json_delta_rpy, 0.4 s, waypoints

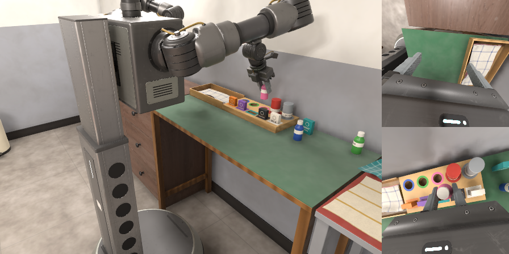R 603 -141 150, 46 -1 -89, -2 -100 0, 33. L 437 317 167, 1 0 -100, 99 -16 1, 110. Base. Camera -369 -887 547, 53 72 -44, 80 -60 -2

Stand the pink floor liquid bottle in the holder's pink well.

{"right": {"position": {"x": 44.7, "y": 33.6, "z": -25.7}, "rotation": {"roll": 0.0, "pitch": -0.2, "yaw": 0.6}, "grip": 0.28}, "left": {"position": {"x": -0.1, "y": 0.0, "z": -0.3}}}
